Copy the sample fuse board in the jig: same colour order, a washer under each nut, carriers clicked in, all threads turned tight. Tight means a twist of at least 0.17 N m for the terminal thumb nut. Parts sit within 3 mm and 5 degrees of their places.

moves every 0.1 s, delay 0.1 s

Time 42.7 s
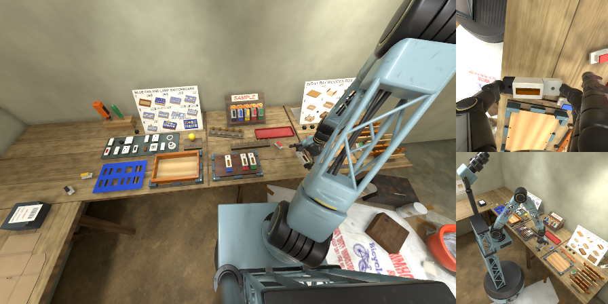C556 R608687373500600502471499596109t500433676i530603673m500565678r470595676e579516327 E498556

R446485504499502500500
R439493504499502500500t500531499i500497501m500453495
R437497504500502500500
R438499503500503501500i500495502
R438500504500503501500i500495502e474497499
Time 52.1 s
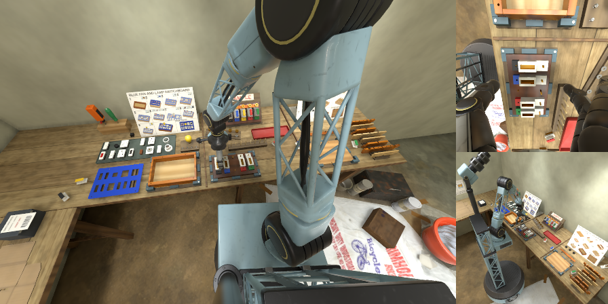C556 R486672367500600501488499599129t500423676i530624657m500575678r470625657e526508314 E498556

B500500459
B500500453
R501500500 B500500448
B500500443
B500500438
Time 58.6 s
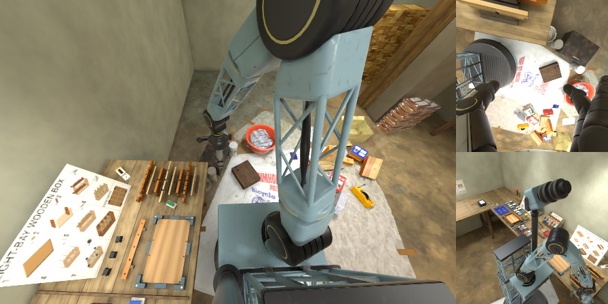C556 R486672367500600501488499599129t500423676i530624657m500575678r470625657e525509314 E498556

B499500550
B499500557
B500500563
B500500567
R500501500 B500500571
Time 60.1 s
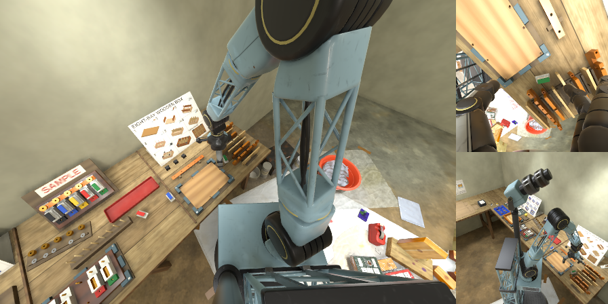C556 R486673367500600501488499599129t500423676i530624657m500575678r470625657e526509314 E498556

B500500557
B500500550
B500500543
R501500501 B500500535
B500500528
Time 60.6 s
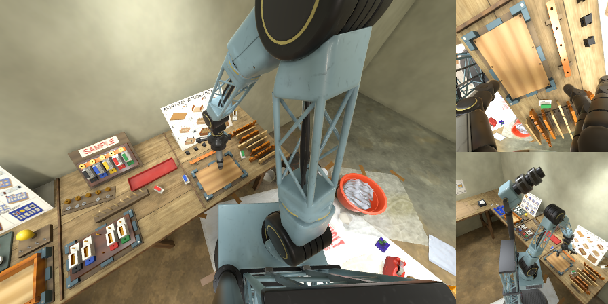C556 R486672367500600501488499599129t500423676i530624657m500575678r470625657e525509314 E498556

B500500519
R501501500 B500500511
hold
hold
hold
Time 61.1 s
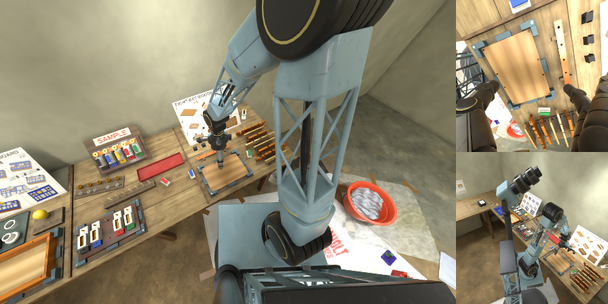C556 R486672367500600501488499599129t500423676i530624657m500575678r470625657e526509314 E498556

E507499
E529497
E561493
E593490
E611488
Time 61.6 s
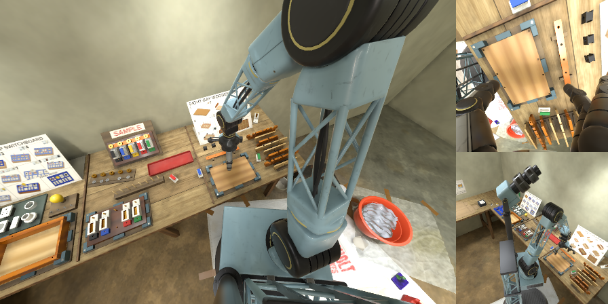C554 R513673367500600501508499600129t500423676i530624657m500575678r470625657e541509307 E509555

E611488
E592490
E558494
hold
hold
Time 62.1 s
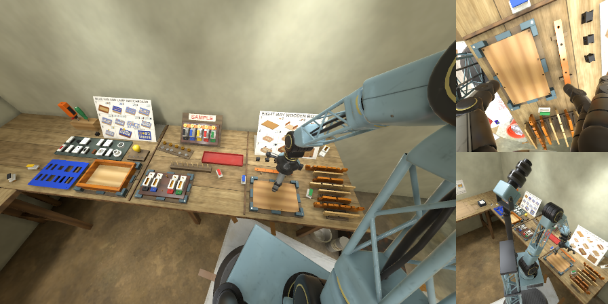C552 R568673348501600501549499587129t500423676i530624657m500575678r470625657e568510282 E534552

hold
hold
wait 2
R499492500t500499500m500501500
R500482500
R504471502
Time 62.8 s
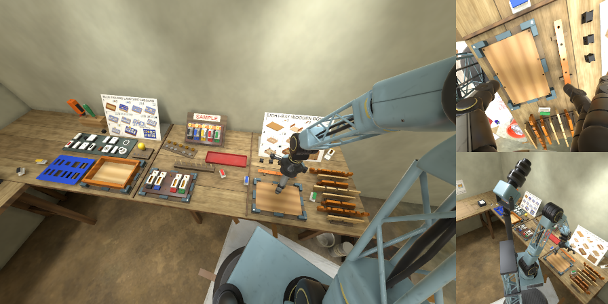C552 R569671347501600501551499586130t500422676i530624657m500576678r470625657e568508277 E535552

R510467506
R519472512500501501500
R528481518501503501500
R541491525501504502500
R549498531502504502500
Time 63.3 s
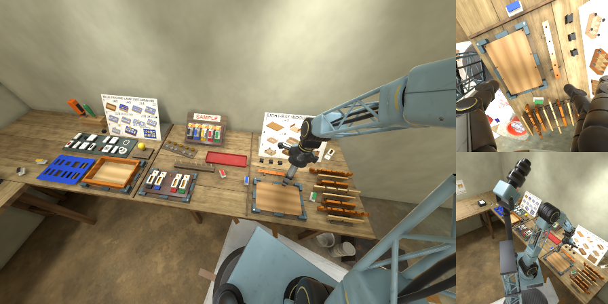C552 R577658352500600502552498585131t500422676i530624657m500576678r470625657e570506271 E535552

R554501534502504502500
R554502534502504502500
R554501534503504502500
R555502533503504502500
R555501533503505502500
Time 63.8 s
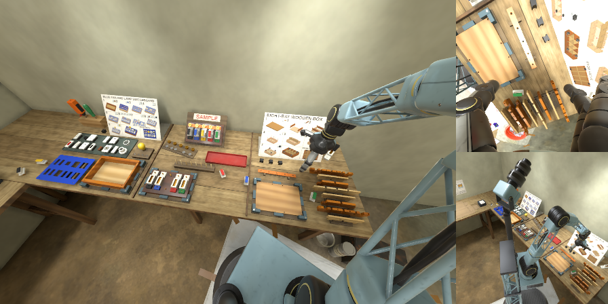C552 R607657372495600506559498581131t500422676i530624657m500576678r470625657e587515285 E535552

R554502534503505502500
R554501534503504502500
R554501534503504502500
R554501534503505502500
R554502534502505501500
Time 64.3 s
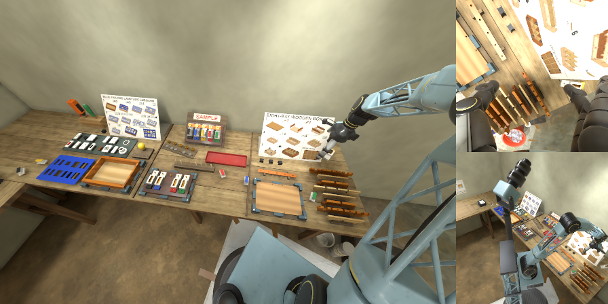C552 R636656390491599510566499575131t500422676i530624657m500576678r470625657e603528297 E535552

R555502534502504501500
R553502534503504502500
R552503532503504502500
R548505530503504502500
R538513524502503501500
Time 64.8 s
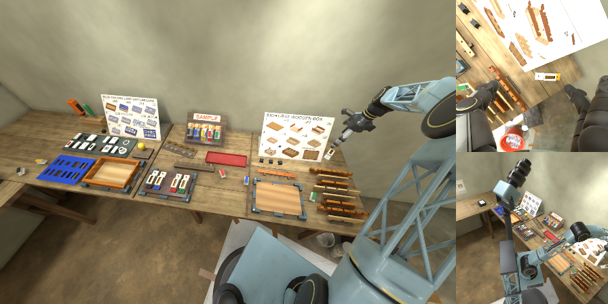C552 R662657407488598513571500571131t500422676i530624657m500576678r470625657e616545307 E535552

R528522517502502501500
R516535511502502500500
R508547506
R502553502
R499551500
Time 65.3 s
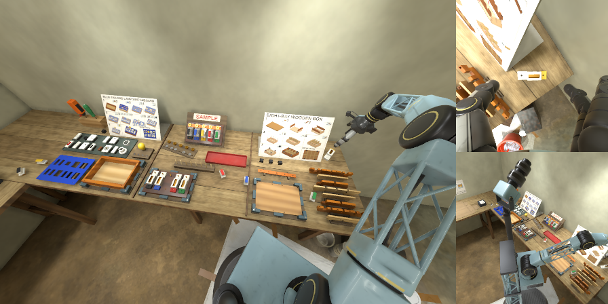C552 R676671416486598515573500568131t500422676i530624657m500576678r470625657e626563315 E535552

R499540500
R499528500
R499516500
R499509499
hold
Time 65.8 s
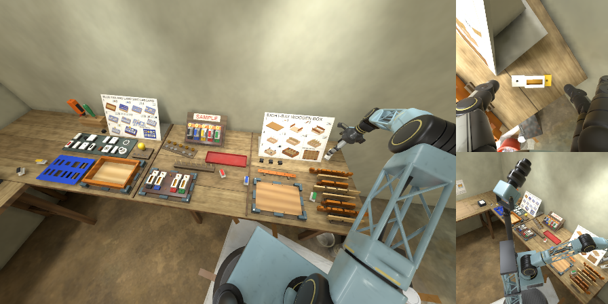C552 R676690416487598516574499568131t500422676i530624657m500576678r470625657e629572318 E535552

R500502500
R500501500
hold
hold
R502508499
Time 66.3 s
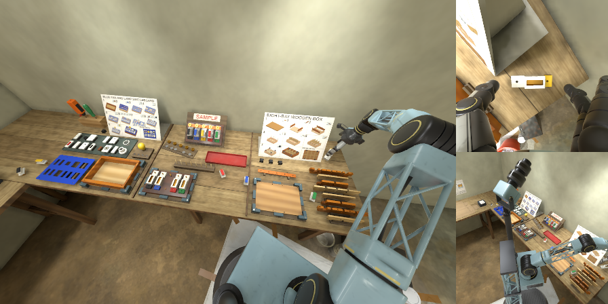C552 R676690416487598516574499568131t500422676i530624657m500576678r470625657e629572318 E535552

R503517499t500501500m500499500
R503528499t500503501m500496501r500499501
R501533499t500501500m500499500r500499500
R500530499t500502500m500497500
R500520500t500505501i500498502m500492501r500497502
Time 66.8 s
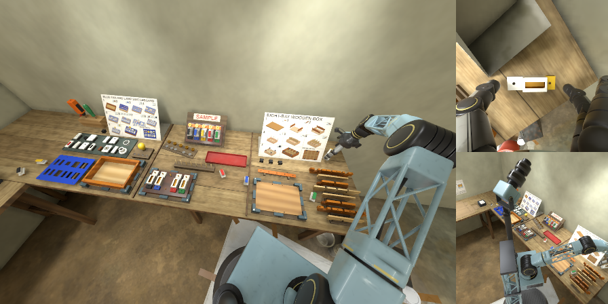C552 R676702415487598516574499568127t500423676i530624657m500574679r470623658e631579320 E535552

R500511500t500501500i500500499m500499500r500502499
R500507500t500503500i500499500m500495500r500500501
R500505500t500499499i500502498m500503499r500501499
Ri500504497m500501499
Rt500503500m500497500r500501499
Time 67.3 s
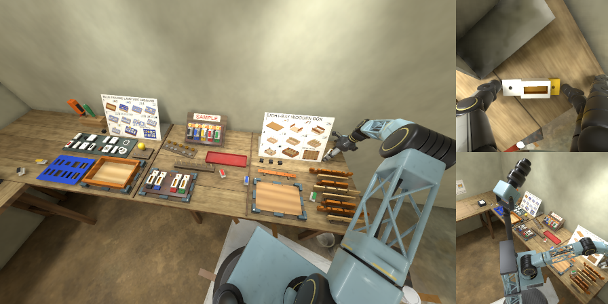C552 R677706416487598516574499568121t500425676i530621661m500570678r470623659e632581321 E535552

Rt500507500m500494500
R500503499t500510500m500490500
Rt500508500m500499500
Rt500511501i500497502m500484501r500501499
Rt500521501i500494505m500466499r500497503
Rt500530500i500493506m500453495r500493506
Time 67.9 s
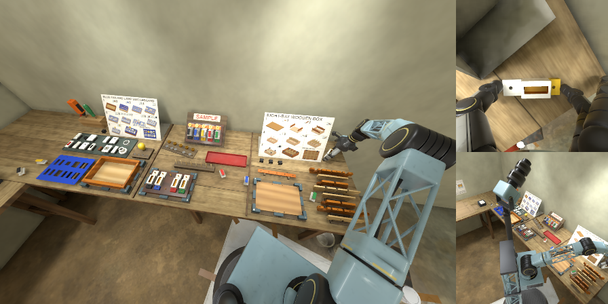C552 R677706416487598516574499568113t500430676i530624658m500567678r470622659e632581321 E535552

Ri500492506m500455495r500491507
Rt500532499i500492506m500453494r500491507
Ri500492506r500493505
Ri500492505r500495503
Ri500492505r500497502
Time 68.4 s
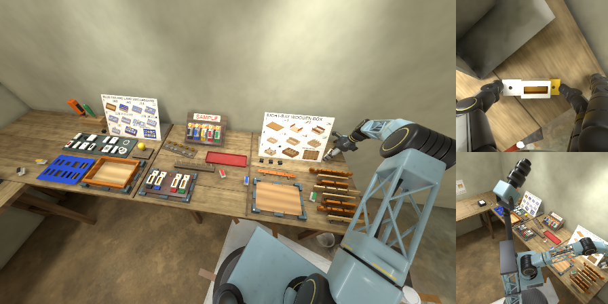C552 R677706416487598516574499568109t500432676i530612667m500564678r470611668e632581321 E535552

R500502500i500492505r500496502
R500495500i500492505r500495503
R500484500
R500463500t500531499m500454494r500495503
R500446500
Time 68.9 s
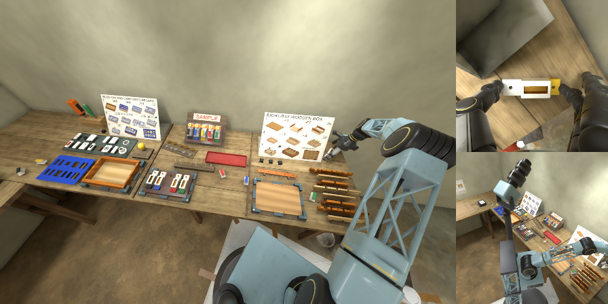C552 R677701415487598516574499568109t500431676i530600675m500564678r470604672e631576319 E535552

R500438500t500530499m500455494
R500437500500500501500
R501436500t500531499m500453494
R501435500
R500435500
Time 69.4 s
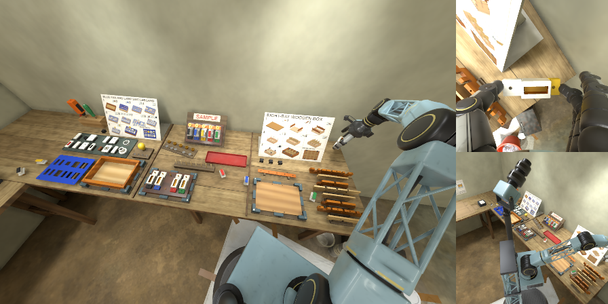C552 R677672416487598517574499568109t500432676i530599675m500564678r470601674e627563314 E535552

R500436500
R501440500
R501446500
R500459501
R499473500
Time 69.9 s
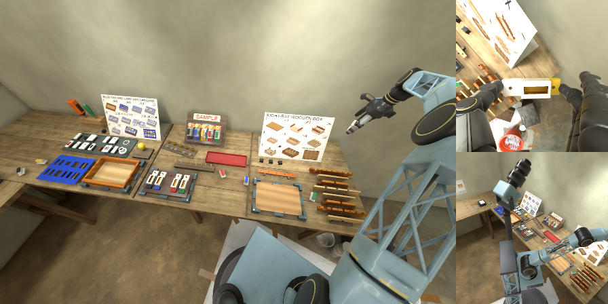C552 R677636415487598517574499568109t500432676i530599675m500564678r470601674e622552309 E535552

R500485500
R500492500
hold
hold
hold
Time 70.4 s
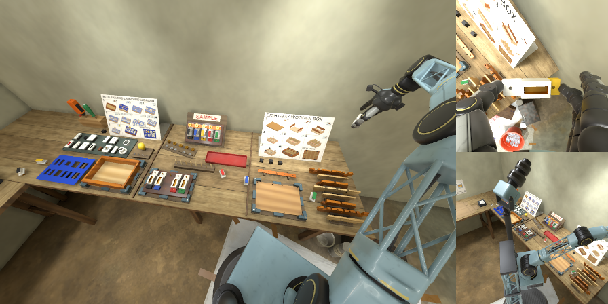C552 R677630415486598516574499568109t500432676i530599675m500564678r470601674e622552309 E535552

hold
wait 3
R490501497500496499500
R476501495500491498500
R455499491501483496500
R440499487502477494500
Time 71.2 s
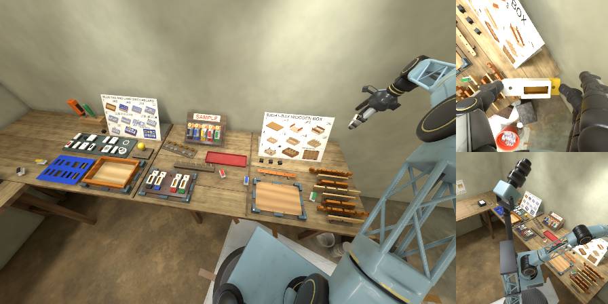C552 R667630413487598515564496577109t500432676i530599675m500564678r470601674e616544305 E535552

R431498485502474493500
R430498484501472493500
R429500485500472494500
R429500485500472494500
R428499485500472495500
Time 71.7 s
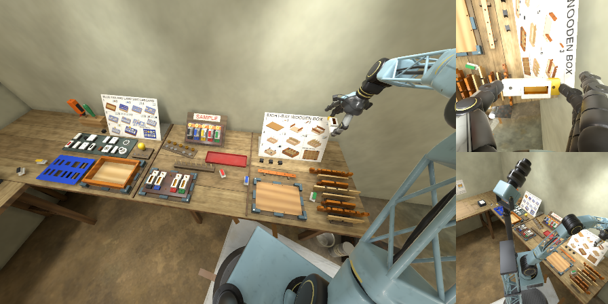C552 R629630405493599513516488598109t500432676i530599675m500564678r470601674e598524293 E535552

R429499485499472495500
R429500485499472495500
R429500485499472495500
R429499485499472495500
R429500485498472495500
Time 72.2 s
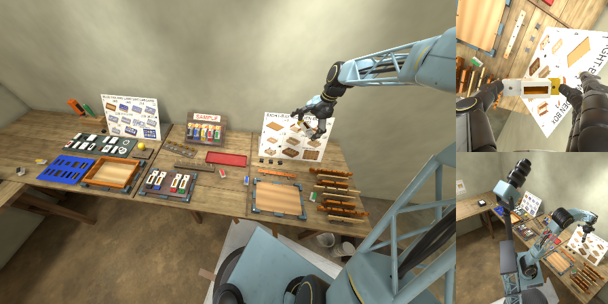C552 R591630396498599510463490592109t500432676i530599675m500564678r470601674e584514285 E535552

R429500486498472496500
R429500486498472496500
R429500485498472496500
R428500485498472496500
R429500485497472497500
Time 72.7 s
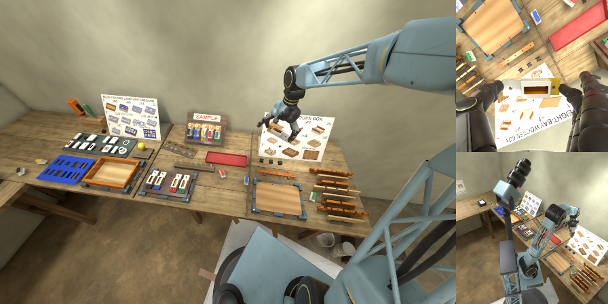C552 R553630388502600507421498561109t500432676i530599675m500564678r470601674e572511282 E535552

R429500485497472497500
R429501485497472497500
R428500485497472497500
R429500485496472497500
R430501485496472497500e484510520
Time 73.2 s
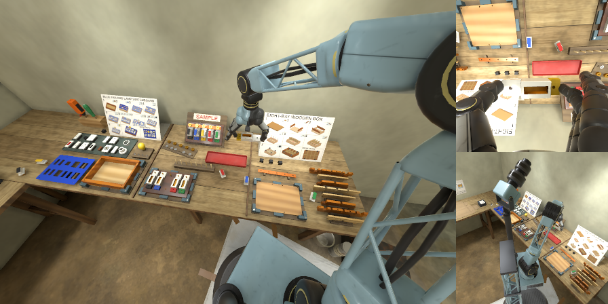C552 R518630380506600504402505518109t500432676i530599675m500564678r470601674e565511285 E535552

R429501486496472497500
R434501486496474498500
R458501491498484499500
R486501497
R501500499
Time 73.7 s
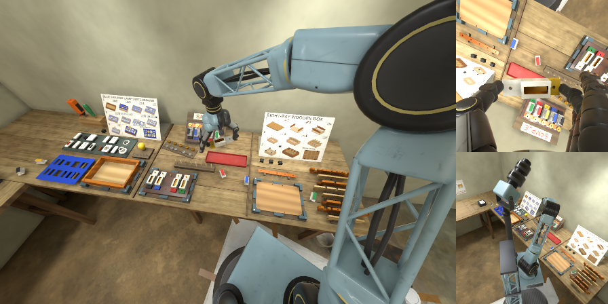C552 R489630373511599502403511476109t500432676i530599675m500564678r470601674e555517295 E535552

hold
R495500499499498500500
R471500494498488499500
R444501489496478498500
R428501485495473498500
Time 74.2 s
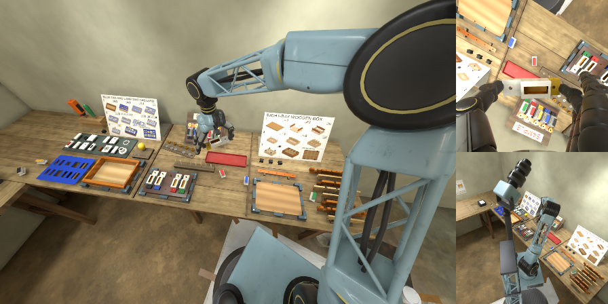C552 R480630371511599501407510465109t500432676i530599675m500564678r470601674e552518297 E535552

R427501485495472498500
R429501485495472498500
R429501485495472498500
R428502485494472499500
R429501484494472499500
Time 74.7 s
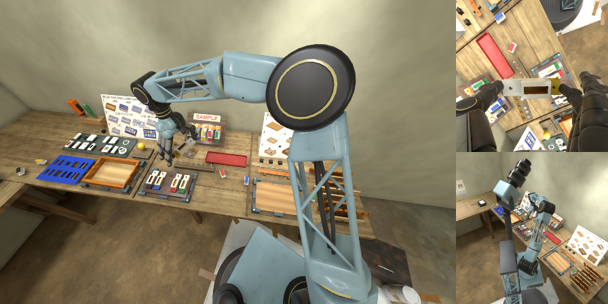C552 R439630362516599497442507419109t500432676i530599675m500564678r470601674e527536313 E535552

R433503485495474499500
R438507486495476499500
R453517489496482500500
R468529492497488500500
R484546496499493500500
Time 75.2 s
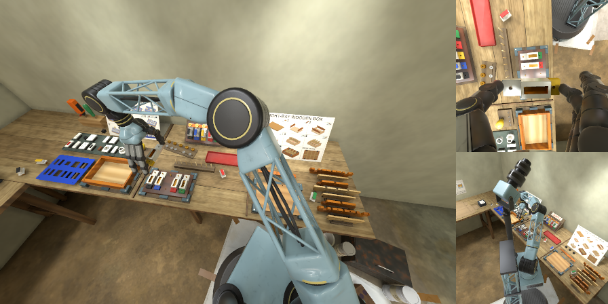C552 R410636355520598494477499403109t500432676i530599675m500564678r470601674e503555317 E535552

R494560499e494524513
R499569499
R502572500
R501571499
R502567500
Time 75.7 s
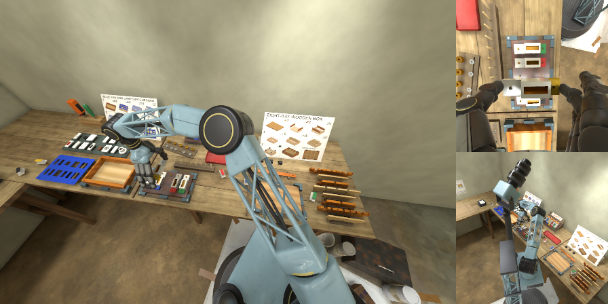C552 R408672355521598495480499402109t500432676i530599675m500564678r470601674e498569324 E535552

R502555500
R502540500
R502523500
R501511500
R501503500
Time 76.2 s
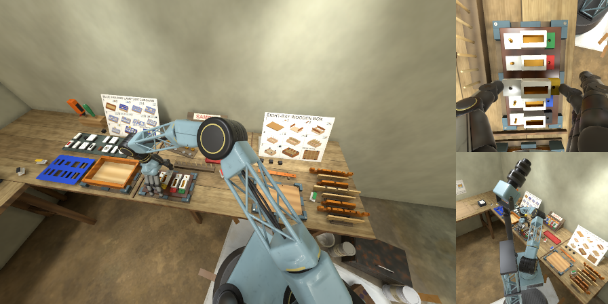C552 R408691355520598495479499402109t500432676i530599675m500564678r470601674e495578327 E535552

R501501500
hold
R500500500
hold
R500500499
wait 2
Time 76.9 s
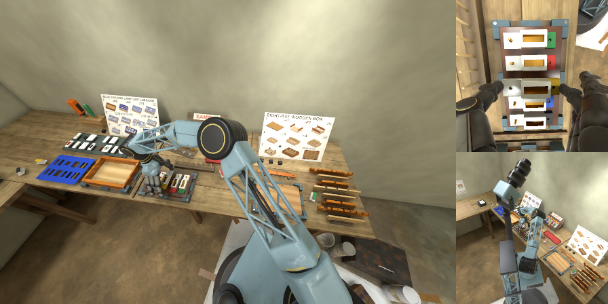C552 R408691355520598495479499402109t500432676i530599675m500564678r470601674e495578327 E535552

hold
R500502500500499501500
R500504501499499502500
R500505501499499502500
R501505500
R501505499e502504503
R500505499
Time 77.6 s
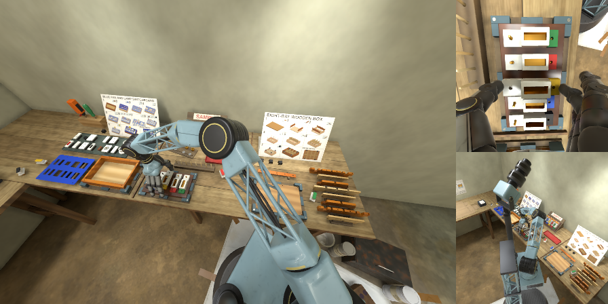C552 R408693355518598494481498402109t500432676i530599675m500564678r470601674e497579328 E535552

R500505500
R500505499
R500505499
R500505500
R500504500
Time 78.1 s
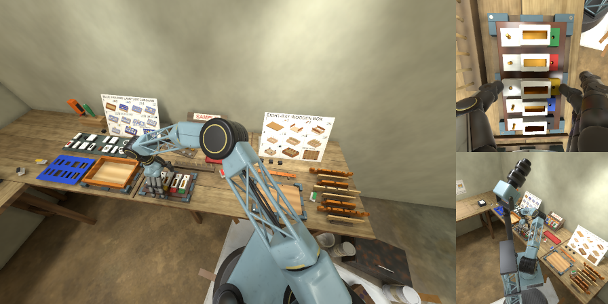C552 R408696355518598494481498402109t500432676i530599675m500564678r470601674e496581329 E535552

R501504500
R501505500
R500505500
R500505499
R500505499
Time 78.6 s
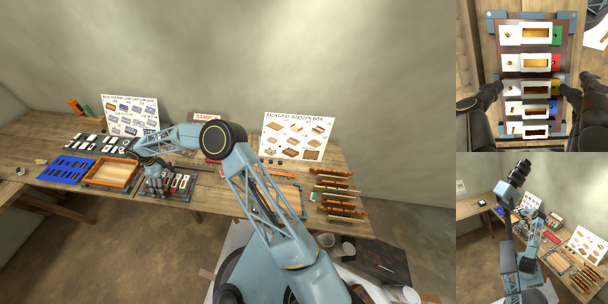C552 R408698355518598494481498402109t500432676i530599675m500564678r470601674e496582329 E535552

R500505500
R500505500
hold
hold
R500500500
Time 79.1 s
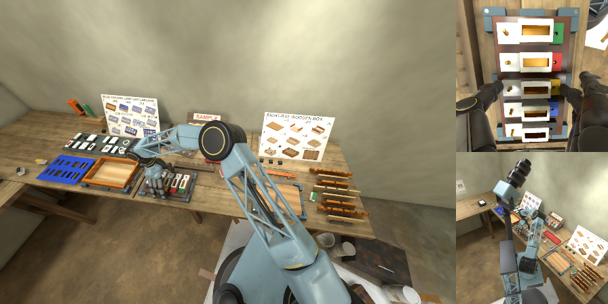C552 R407700355518598495481498402109t500432676i530599675m500564678r470601674e495583329 E535552

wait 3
R501501500t500519501m500471499
R501502500t500503500m500495500
R501503499t500499500m500501500
hold
hold
Rt500500501m500500501
R501502500t500497501m500503501
Rm500504501
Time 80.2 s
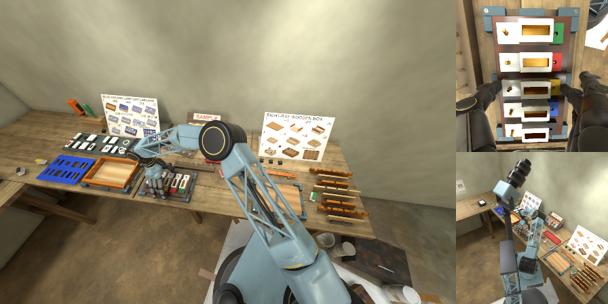C552 R408700355518598494481498402114t500429676i530599675m500567678r470601674e495583329 E535552

Rt500496501i500502499m500505500r500502499
Rt500492500i500513492m500509499r500512492
R500498499t500490500i500519488m500510499r500517488
R501488499501500502500t500490499i500518487m500508499r500517488
R501478499501500504500t500495499i500511491m500501500r500513490
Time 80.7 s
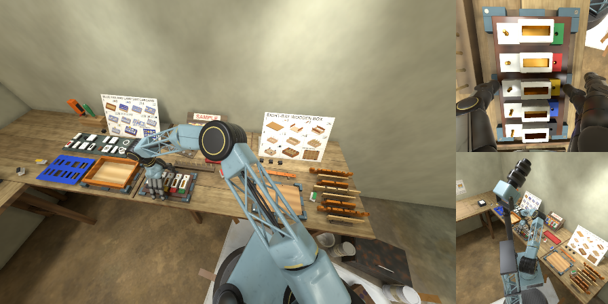C552 R408699355518598495481498402131t500421676i530610669m500576678r470610668e495583329 E535552

R502472500502500506500t500501500i500505496m500498500
R501475500502500506500t500504500r500503497
R500483500501500504500t500505500m500498500r500504496
R500492499500500502500t500504500i500505496
R500498500i500504496
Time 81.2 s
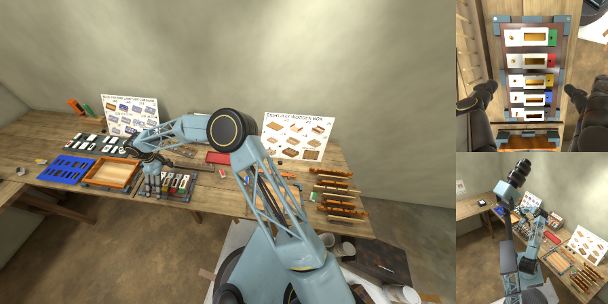C552 R408687355509600498481499402132t500420676i530621660m500576678r470621660e503571328 E535552

hold
hold
hold
R502494500t500501500m500496500r500504497
R505488501t500505500m500493500
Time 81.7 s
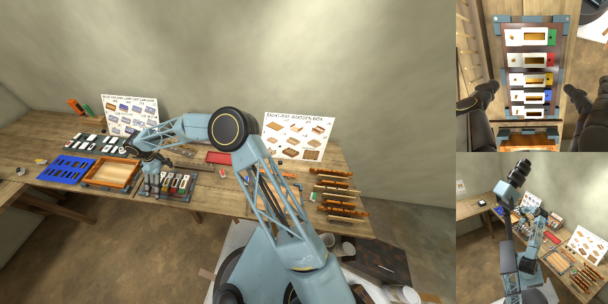C552 R408687355509600497481499402130t500422676i530624657m500576678r470621660e503571328 E535552

R516486502t500508500m500490501
R529488503499500501500t500510500m500489501
R545493505t500509500m500489500
R558497506499500501500t500507500m500489500e549478507
R563500506498500501500t500506500m500489500
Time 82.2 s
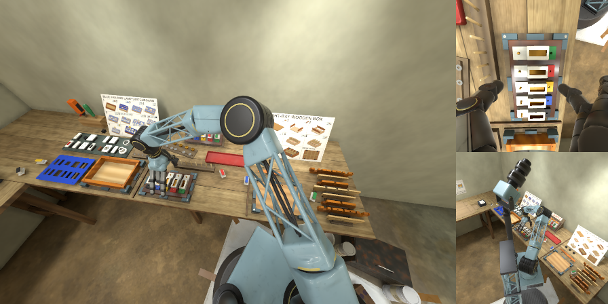C552 R420681357508600497481499402107t500432676i530624657m500562678r470625657e514563329 E535552

R564500507498500501500t500507500m500489500
R564500507498500501500t500508500m500488497
R564500506498499501500t500509500m500488492
R564500507t500509500m500489487
R563500507498500501500t500509499m500490485
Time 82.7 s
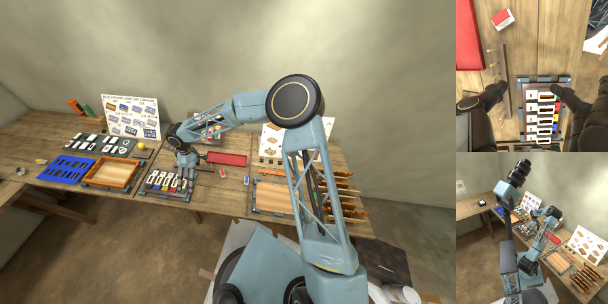C552 R457681361505600495482496402076t500442676i530624657m500542673r470625657e547549329 E535552

R563501506t500509498m500491490
R564501507498500501500t500510493m500491495
R563500507t500510489m500491499
R563500507499500501500t500511485m500494500
R563501506499500501500t500510488m500496500
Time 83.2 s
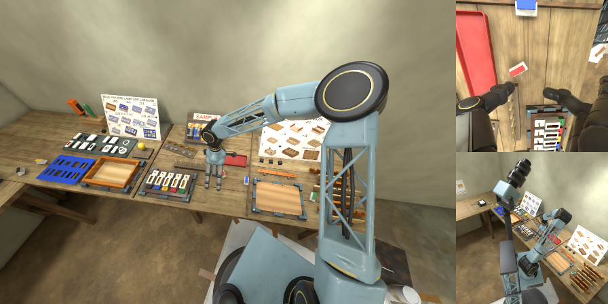C552 R488681365504600493483494402049t500456670i530624657m500528660r470625657e567544325 E535552

R564501506498500501500t500509493e547497487
R564501507498500501500t500507497
R563501507t500506500
R562500506499500501500t500498503
R563501506t500504501
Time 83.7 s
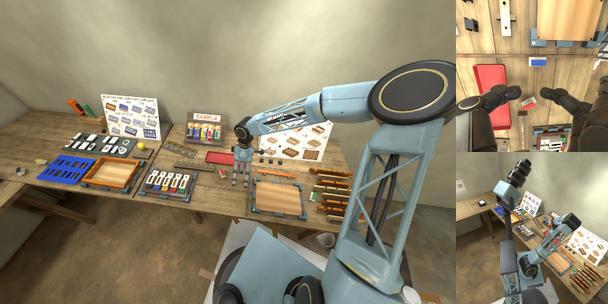C552 R522681369501600491483492402031t500470657i530624657m500525660r470625657e591541317 E535552

R564501507499500501500
R563501507498499501500t500504499
R562501507
R561503507499500500500
R552507505
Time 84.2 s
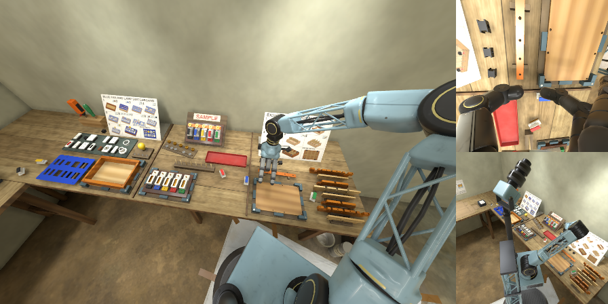C552 R559681373499599489485489402028t500473658i530624657m500525660r470625657e615543306 E535552

R541513504499500500500
R526523503
R516531501500500500500
R507530500
R502523500
